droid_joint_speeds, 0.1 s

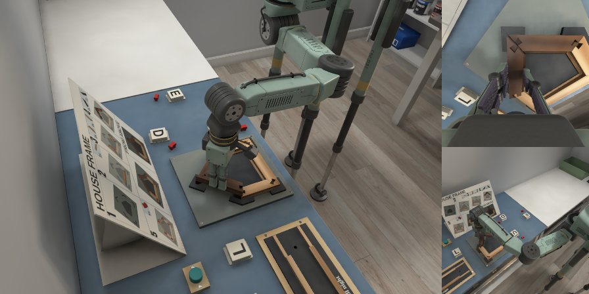R joints -86 95 81 80 -94 -100 52, 638 421 64, 0 0 -100, -72 -69 0, 27. Torso joints 590. Base. Camera 895 918 755, -32 -62 -72, -91 42 4

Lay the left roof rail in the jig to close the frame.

[0.00, -0.08, 0.04, 0.02, 0.07, 0.05, 0.00, 1.00, 0.000, 0.000, 0.000, 0.00]
